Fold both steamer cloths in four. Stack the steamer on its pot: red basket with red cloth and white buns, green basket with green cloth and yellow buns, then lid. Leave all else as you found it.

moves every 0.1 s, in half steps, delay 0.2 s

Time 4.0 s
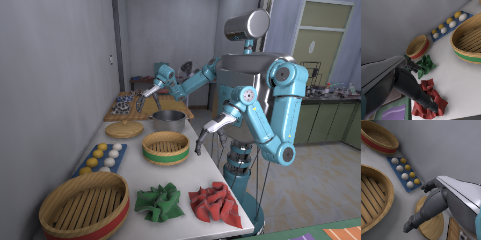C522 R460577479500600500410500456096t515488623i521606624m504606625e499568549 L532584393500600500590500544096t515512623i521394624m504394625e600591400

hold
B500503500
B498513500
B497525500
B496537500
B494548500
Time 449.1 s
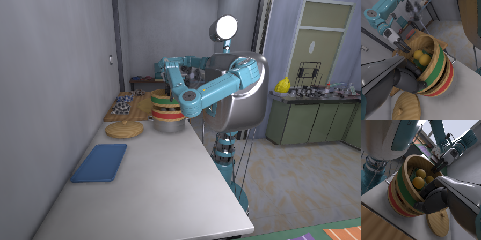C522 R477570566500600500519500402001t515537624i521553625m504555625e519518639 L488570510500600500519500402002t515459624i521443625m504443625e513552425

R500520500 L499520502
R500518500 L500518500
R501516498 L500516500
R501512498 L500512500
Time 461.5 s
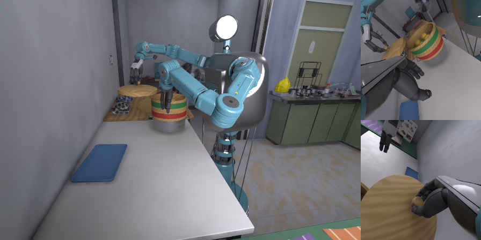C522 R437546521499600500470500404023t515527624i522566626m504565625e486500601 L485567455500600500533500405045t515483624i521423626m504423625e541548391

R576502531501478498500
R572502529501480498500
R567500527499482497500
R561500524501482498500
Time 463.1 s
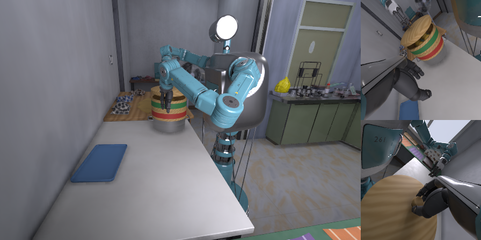C522 R482548539500600500512500401023t515527624i522566626m504564625e504506628 L485567455500600500533500405045t515483624i521423626m504423625e541548391

R500500500
hold
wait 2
R500504500
R500508500
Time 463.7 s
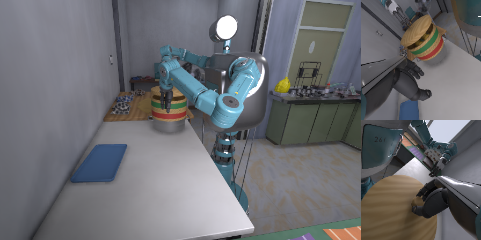C522 R482549539501600500512500401023t515527624i522566626m504564625e504506628 L485567455500600500533500405045t515483624i521423626m504423625e541548391

R500512500
R500516500
R500518500
R500520500
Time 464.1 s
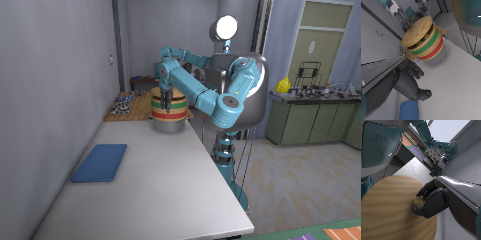C522 R482551539500600500512500401023t515527624i522566626m504564625e504506628 L485567455500600500533500405045t515483624i521423626m504423625e541548391

R500518500
R500516500
R500514500
R500512500
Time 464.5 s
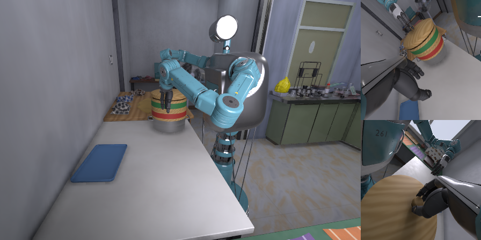C522 R482555539501600500512500401023t515527624i522566626m504564625e504508628 L485567455500600500533500405045t515483624i521423626m504423625e541548391

hold
hold
R500502500t502516496i498488497m501495499
Rt500506499i499496499m500498500e501492498
Rt500499500i500501500m500501500
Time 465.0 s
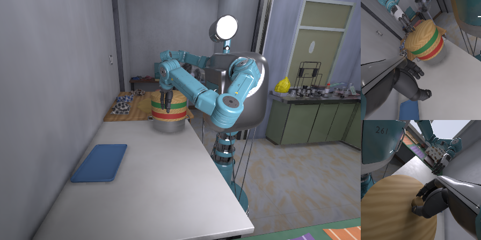C522 R482557539500600500512500401023t515527624i522566625m504564625e504509628 L485567455500600500533500405045t515483624i521423626m504423625e541548391

Rt500499500i501501500
Rt500499500i501502500m500502500
Rt500498500i500502500m500503500
Rt500495500i500505500m500507500
Rt500490500i499510500m500511500
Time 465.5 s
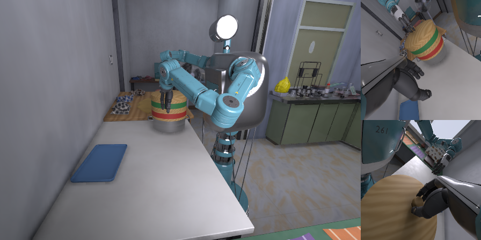C522 R482557539500600500512500401027t515525625i522568626m504566625e504508628 L485567455500600500533500405045t515483624i521423626m504423625e541547391

Rt500486500i499514500m500515500
Rt500487499i499513499m500514500
Rt500491500
Ri500504500
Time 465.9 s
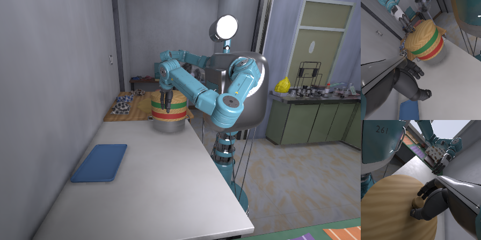C522 R482557539501600500512500401046t515516625i521578626m504577625e504508628 L485567455500600500533500405045t515483624i521423626m504423625e541547391

hold
hold
R500496500
R500480500
R500462500
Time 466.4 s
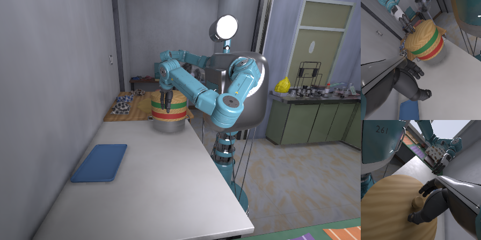C522 R482557539501600500512500401064t515507625i521587626m504586625e504508628 L485567455500600500533500405045t515483624i521423626m504423625e541547391

R500452500
R500450500
R500454500
R500460500
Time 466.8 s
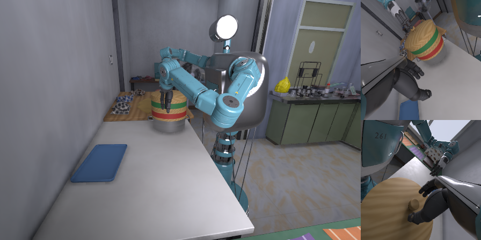C522 R482550539500600500512500401064t515507625i521587626m504586625e504506628 L485567455500600500533500405045t515483624i521423626m504423625e541547391

R498470504
R495482511
R490488522
R486488533
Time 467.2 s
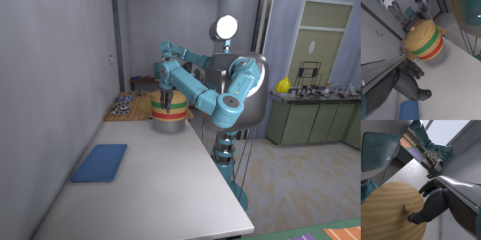C522 R482542539500600500512500401064t515507625i521587626m504586625e505504627 L485567455500600500533500405045t515483624i521423626m504423625e541547391

R479490548
R475492557e525510522
R473494567e529510523
R471494572
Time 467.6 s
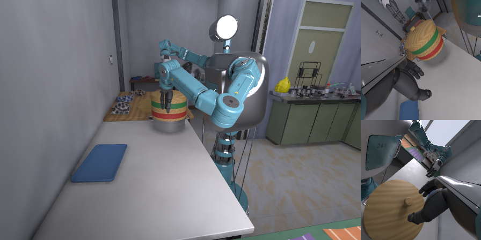C522 R479540546500600500512500401064t515507625i521587626m504586625e507505630 L485567455500600500533500405045t515483624i521423626m504423625e541547391

R468496573
R469498572502500501500
R471498568
R471498566
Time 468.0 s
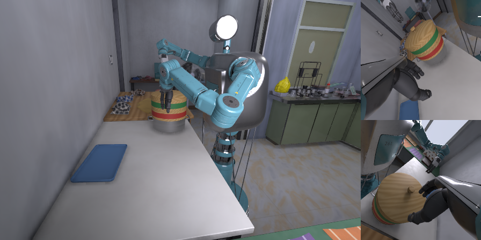C522 R473538560500600499512499401064t515507625i521586626m504586625e513508635 L485567455500600500533500405045t515483624i521423626m504423625e541548391

R473498562
R476500555
R486500533
R494500513
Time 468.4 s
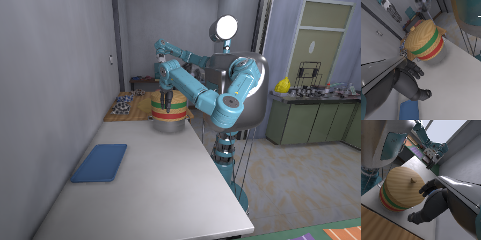C522 R468538574500600500512500401064t515507625i521586626m504586625e516510637 L485567455500600500533500405045t515483624i521423626m504423625e541548391

hold
hold
hold
hold
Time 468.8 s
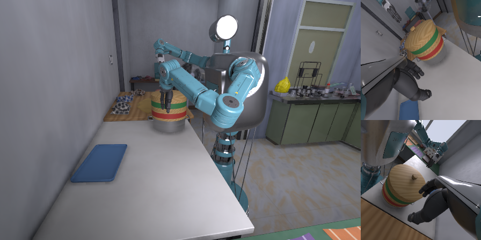C522 R466538578500600500512500401064t515507625i521586626m504586625e516511637 L485567455500600500533500405045t515483624i521423626m504423625e541548391

hold
hold
hold
hold
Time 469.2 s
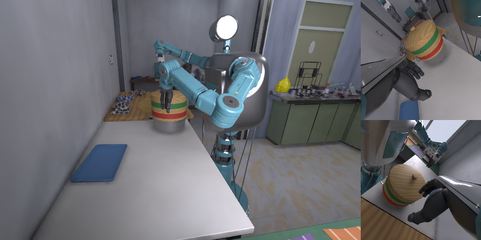C522 R466538578500600500512500401064t515507625i521586626m504586625e516511637 L485567455500600500533500405045t515483624i521423626m504423625e541548391

hold
hold
hold
hold
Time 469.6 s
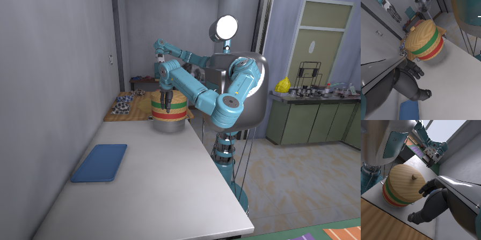C522 R466538578500600500512500401064t515507625i521586626m504586625e516511637 L485567455500600500533500405045t515483624i521423626m504423625e541548391

done
